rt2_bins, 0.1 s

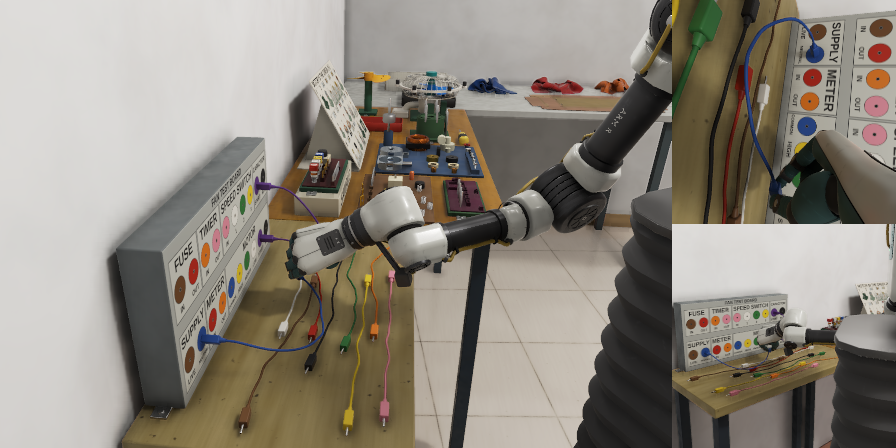R 469 -501 46, 16 -73 -66, 98 21 1, 0, tips 14 35 125, 16 56 127, 6 44 64, -10 41 57, -22 41 52. Base. Camera 752 303 532, -37 -83 -42, -91 41 0

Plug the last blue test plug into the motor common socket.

0 131 133 129 129 129 142 255 128 128 128 128 128 128 128 128 128 128 128 128 128 128 128 128 128 128
